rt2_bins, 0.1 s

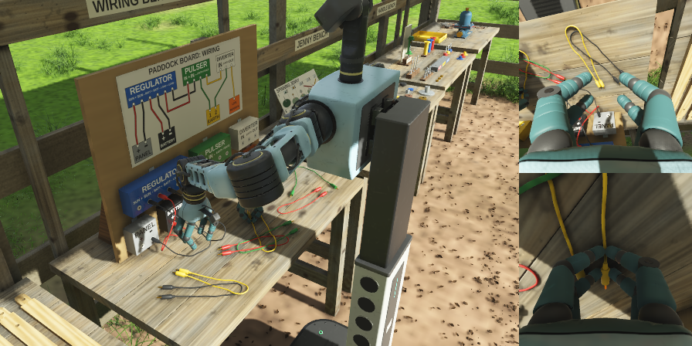R 414 -10 13, 1 0 -100, 67 74 0, 0, tips 19 -8 129, 19 7 129, -19 11 130, -19 -12 130. L 295 402 236, 7 -1 -100, 17 99 0, 35, tips 19 26 131, 19 -26 131, -19 -26 131, -19 26 131. Base. Camera -411 1101 992, 50 -71 -49, -82 -57 -2

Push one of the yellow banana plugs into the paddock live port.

0 127 129 141 127 126 128 255 128 128 128 128 128 128 128 128 128 128 128 128 128 128 128 128 128 128 174 128 128 128 128 128 128 128 128 128 128 128 128 128 128 128
